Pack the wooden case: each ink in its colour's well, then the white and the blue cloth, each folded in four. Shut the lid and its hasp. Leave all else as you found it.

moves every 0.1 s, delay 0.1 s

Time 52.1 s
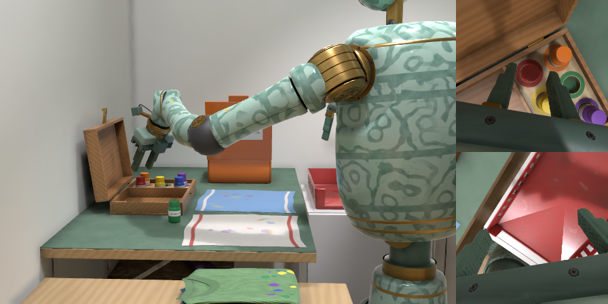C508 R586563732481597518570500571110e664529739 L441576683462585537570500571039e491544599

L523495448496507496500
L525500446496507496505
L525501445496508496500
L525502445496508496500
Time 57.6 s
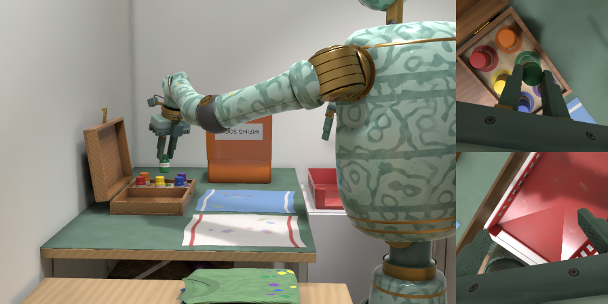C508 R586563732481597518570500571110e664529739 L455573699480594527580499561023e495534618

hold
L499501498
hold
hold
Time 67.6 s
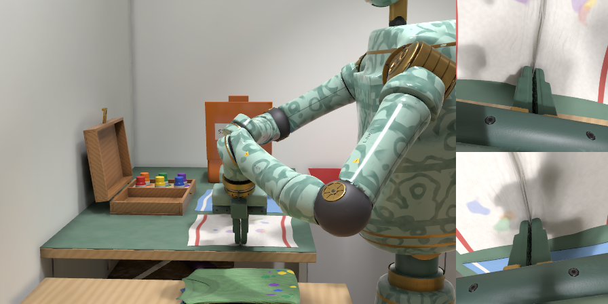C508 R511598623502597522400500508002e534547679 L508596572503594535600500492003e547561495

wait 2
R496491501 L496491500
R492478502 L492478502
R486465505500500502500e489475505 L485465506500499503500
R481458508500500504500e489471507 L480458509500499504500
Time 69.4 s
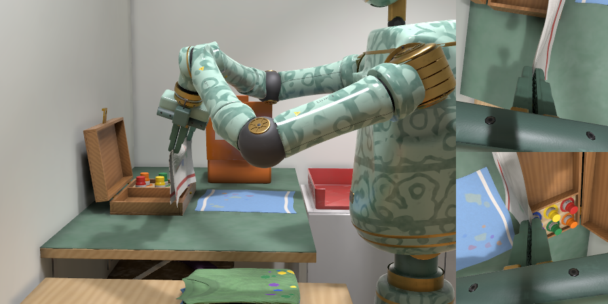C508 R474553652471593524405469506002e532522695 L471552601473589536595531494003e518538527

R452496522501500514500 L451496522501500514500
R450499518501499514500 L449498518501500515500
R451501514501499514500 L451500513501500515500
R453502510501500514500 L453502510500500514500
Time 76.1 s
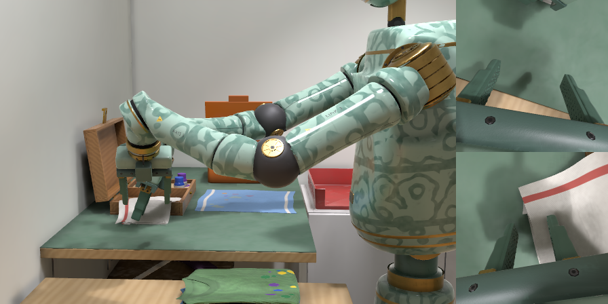C508 R447596611463593505506497600038e528541647 L458575576496588547600500508077e522545519

hold
hold
hold
R501503502500500500494
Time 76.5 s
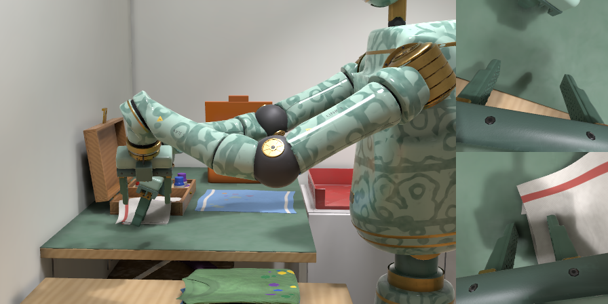C508 R447598611463593506505496600038e529542647 L458575576496588547600500508077e522545519

R501503504500500500486
R501503505
R501503505501500499491 L500500500
R501503507
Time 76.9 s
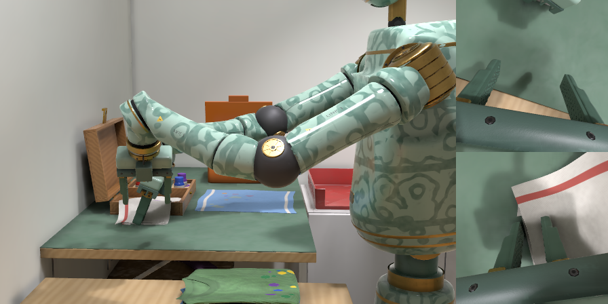C508 R447598612462592506505495600016e529543648 L458575576496588547600500508077e522545519

R501503506502501499493
R501503507503501499500
R501503507504500500495
R501503508504500500500
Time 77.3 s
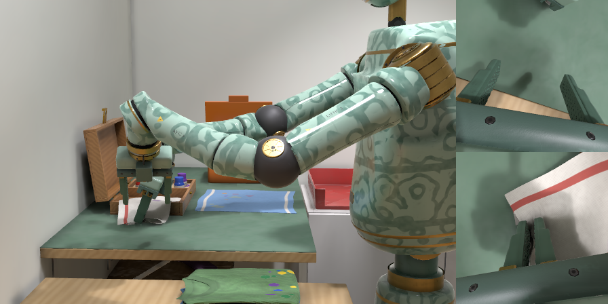C508 R447597614463592509505492600002e529542648 L458575576496588547600500508077e522546519

R501503507504500499500
hold
hold
hold
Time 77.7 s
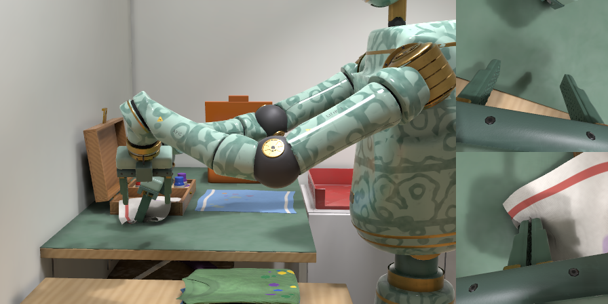C508 R447597615463592513505488599002e529542647 L458575576496588547600500508077e522546519

R501504504
hold
R501502504
R501491505
R501479507499501499500
R501468513496500500500e497497525
R502464519493500500500
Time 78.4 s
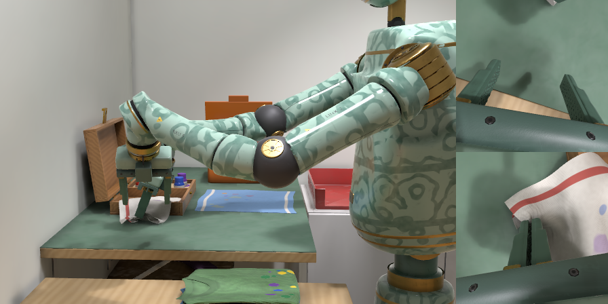C508 R447595616463592513505488599002e528542650 L457575576496588547600500508077e522546519

R503468521492500500500
R502476518493500500500
R501487511
R501495504499500500500
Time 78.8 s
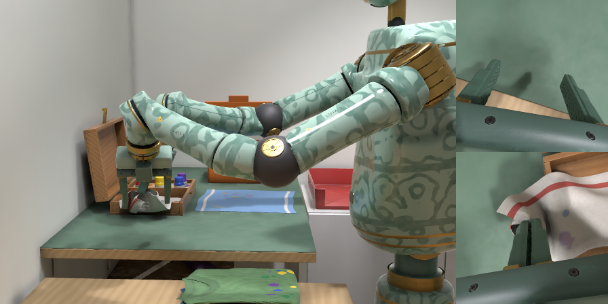C508 R448581624463593503506499600002e528542662 L458575577496588547600500508077e522545519

hold
hold
hold
hold
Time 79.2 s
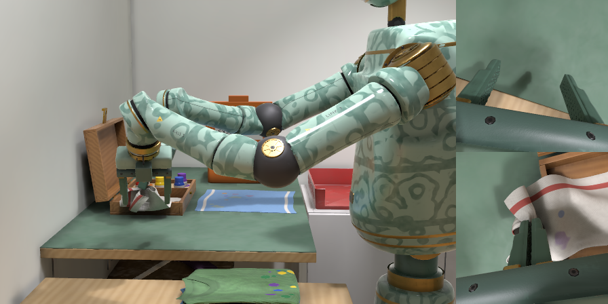C508 R448580625463593502506500600002e528542663 L458575576496588547600500508077e522545519

hold
hold
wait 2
R500493507
R500486515499500500500
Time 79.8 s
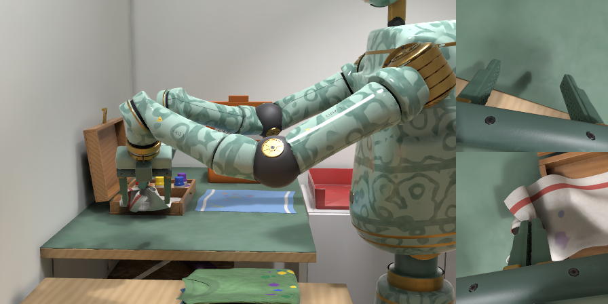C508 R448580625463593502506500600002e528542663 L458575576496588547600500508077e522545519

R500482523497500500500
R501483528496500500500
R501488532494500501500
R502494532493500501500
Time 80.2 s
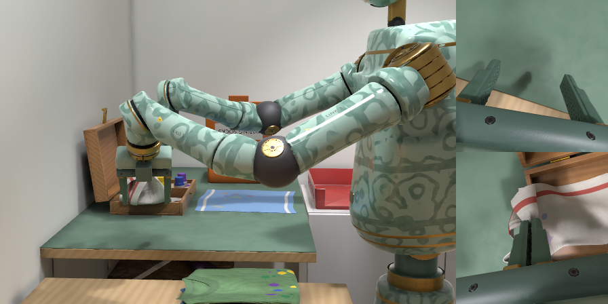C508 R448574634463593499506503600002e529541670 L458575576496588547600500508077e522545519

R502501533492500500500
R502506532491500500500
R502512531491500501500
R502516529492500501500
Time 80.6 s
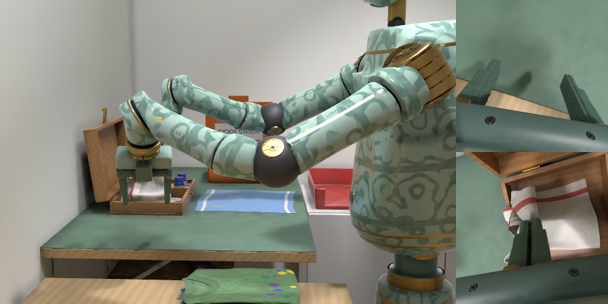C508 R449573646462592490506513599002e533544682 L458575576496588547600500508077e522545519

R502520527493500500500
R502523525494500500500
R502525522495500501500
R502526520496500501500
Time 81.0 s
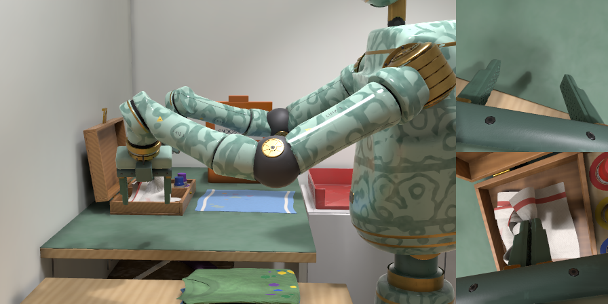C508 R449582659462590479505525597002e539548689 L458575576496588547600500508077e522545519

R502524517496501500500
R501519513497501500500
R501510507
R501503502
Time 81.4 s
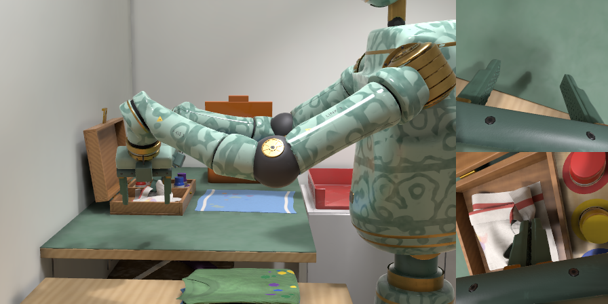C508 R450591666461588474506530595002e543551691 L458575576496588547600500508077e522545519

hold
hold
R500500500500500500513
R500499500
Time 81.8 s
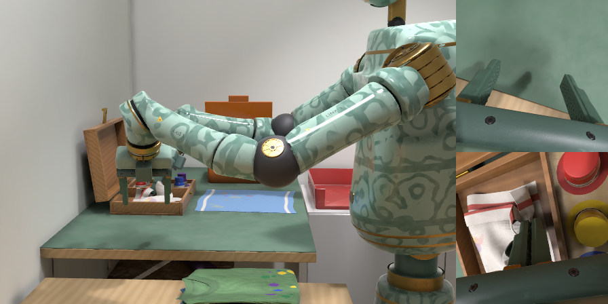C508 R450593667461588474506531595002e543552691 L458575576496588547600500508077e522545519

hold
R501499500
R501498501
R501496502
R501493503
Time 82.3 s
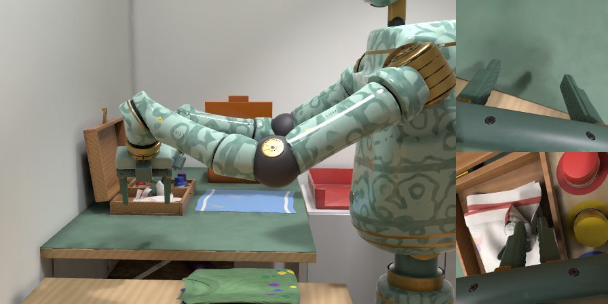C508 R450593667461588474506531595015e543552691 L458575576496588547600500508077e522545519

R501491505
R501484507502500500500
R501475508506500500500
R501469507507499500504
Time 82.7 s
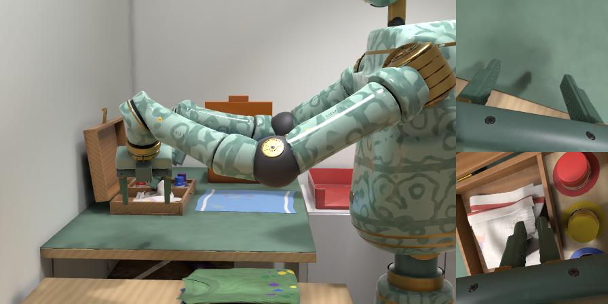C508 R450589669461589474506530595015e543550692 L458575576496588547600500508077e522545519

R500467503
R500462501501500500507
R500452500
R501451500500500500504
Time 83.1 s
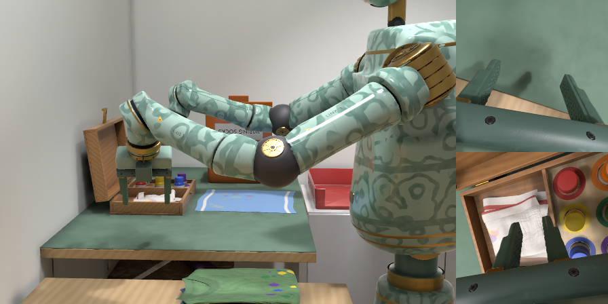C508 R450575671461590480505524597026e540544695 L458575576496588547600500508077e522545519

R501458500
R501475500
R500489500
hold
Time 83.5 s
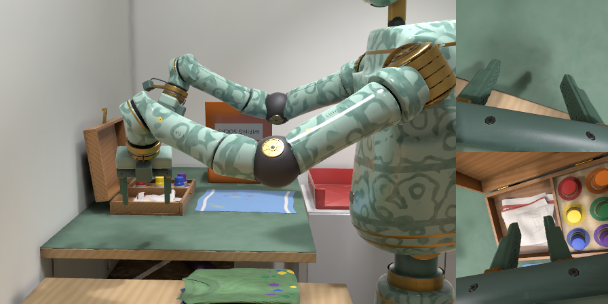C508 R450558671461590480506524597030e537537696 L458575576496588547600500508077e522545519

hold
hold
B498501495
B492502484
B485504472
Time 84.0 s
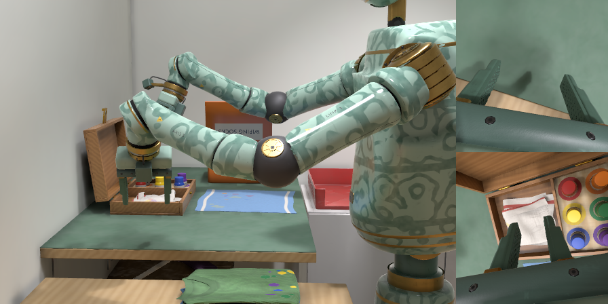C508 R450558672461590480506524597030e538536696 L458575577496588547600500508077e522545519

B484504470
B491503482
R499500499
R496502499500500499500
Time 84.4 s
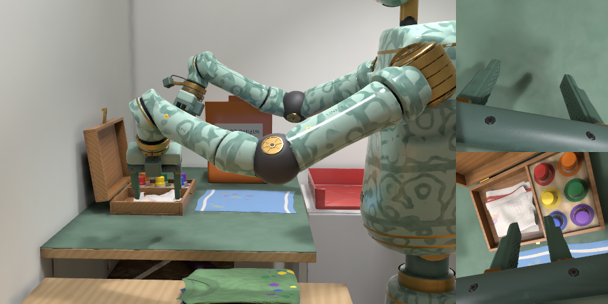C508 R463557681459590483513524596030e550536699 L463574586499588547600501500077e522545524

hold
hold
hold
hold
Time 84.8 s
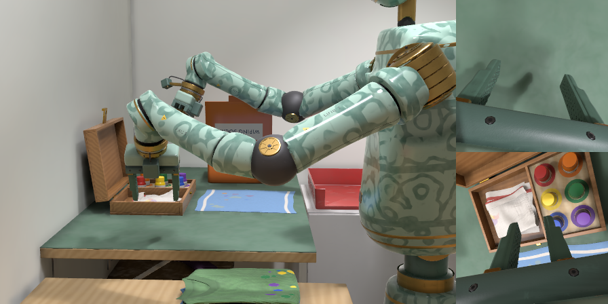C508 R461558681460590483513524596030e550536699 L462575586499588547600500501077e522545524

R500500499
hold
hold
hold
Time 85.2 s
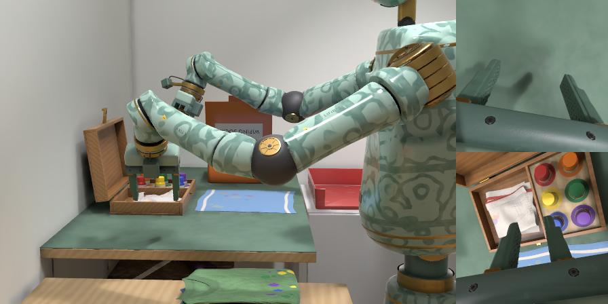C508 R461558681460590483513524596030e550536699 L462575586500588547600500501077e522545524

R509503499503493499500 L506501507500500500497
R518508498506485497500 L514501516499501500500
R529513498509477495500 L522502526498501500494
R535515497511472493500 L526503532498502500488
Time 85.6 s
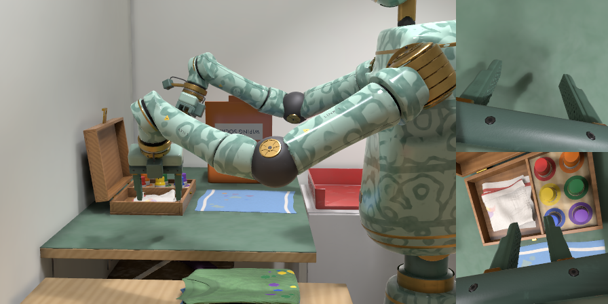C508 R465559680463591483503520598030e551537700 L464576589500589546600500500074e523547524

R538517497512468492500 L530504536498502500500
R539518497512468492500 L531504537498502500494
R540518498513467492500 L532504537498502500500
R540517498513467492500 L532503538498502500494
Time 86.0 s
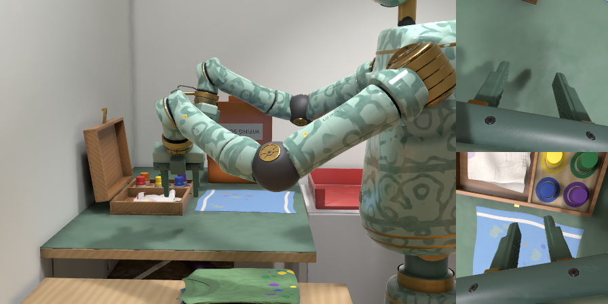C508 R478565679478596485468507594030e556539705 L475577601501590544600500498056e524550529

R539517498513467492500e511505508 L531503537498502501500
R538517499513468492500e511505507 L530503536498502500494
R538517499513467492500 L531504537498502500500
R538516500513467492500e512496512 L531503538498502500494
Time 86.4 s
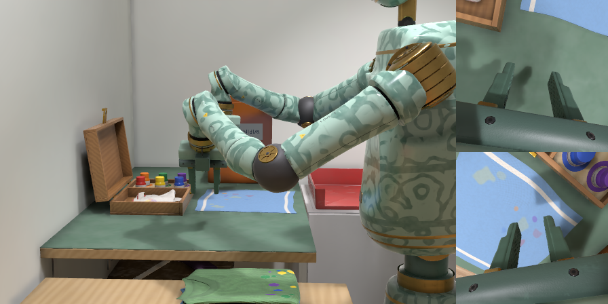C508 R496574678494600499424496565030e562541709 L489579619502592540600500495044e525552538

R539517506513468492500e514494515 L532504538498502500500
R537515515512470492500e518492518 L531503536498502500495
R530512530509476493500e525494520 L530503536498502500500
R521507542506485496500e529497519 L528503534498501501497
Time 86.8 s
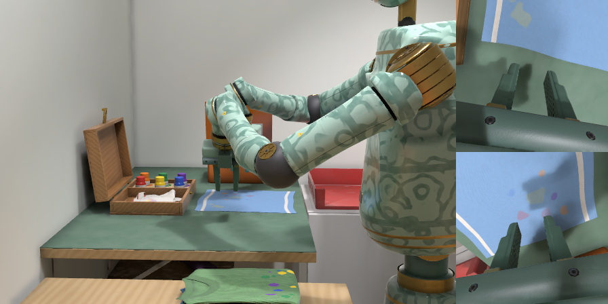C508 R512581681501599517403497524030e568540715 L503581635503593537600500492033e527552550

R512503540503493498500e526500514 L523503527498501501500
R506500530 L516502518
R502499516 L508500509
hold
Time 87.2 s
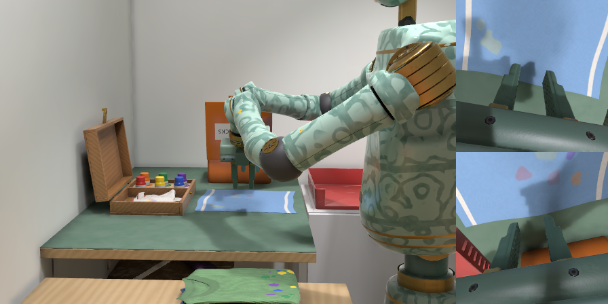C508 R518583697502597522400500509030e578539721 L512582646503594534600500491030e529551560

hold
hold
R500509498 L501507498
R500519496 L501516496500501500500
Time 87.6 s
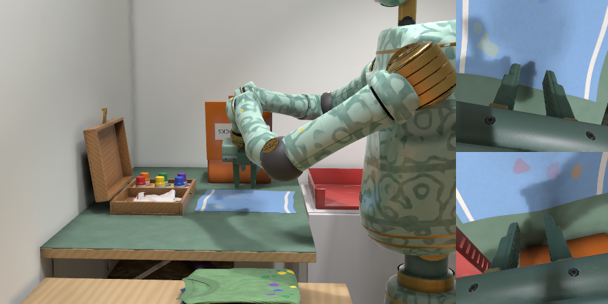C508 R518583698502597523400500510030e579539721 L513583647503594534600500491030e530551561

R500528494500501500500 L500525494
R500531495 L500529493e510517495
R500529497 L501527495
R500522498 L501520498500501500500
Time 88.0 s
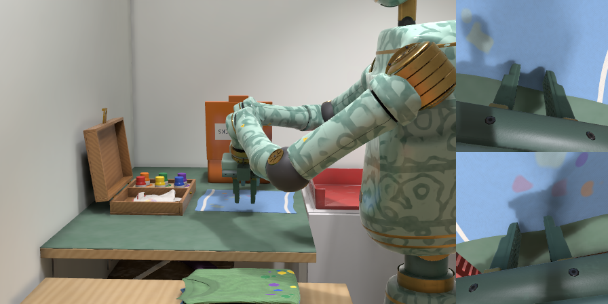C508 R518595696503597523401500510030e580545718 L513593645503594534599500490030e532556559

R500511500 L500510499
hold
R501503500
hold
R501503500500500500492 L500504500499500500493
